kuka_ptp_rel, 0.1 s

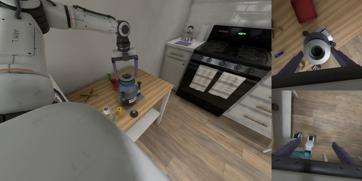R joints 139 52 -103 122 -52 97 -111, 312 -203 355, 0 0 -100, 0 -100 0, 128. L joints -27 123 18 92 120 -76 71, 442 454 240, 2 -1 -100, 87 -50 2, 112. Torso joints 369. Base. Head 45 42. Camera 129 59 565, 53 52 -67, 71 -71 0

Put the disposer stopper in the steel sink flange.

R: PTP_REL {A1 0.01, A2 0.06, A3 0.00, A4 0.04, A5 0.00, A6 0.01, A7 -0.01}
L: PTP_REL {A1 0.64, A2 0.27, A3 0.19, A4 -0.18, A5 0.37, A6 -0.83, A7 -0.01}
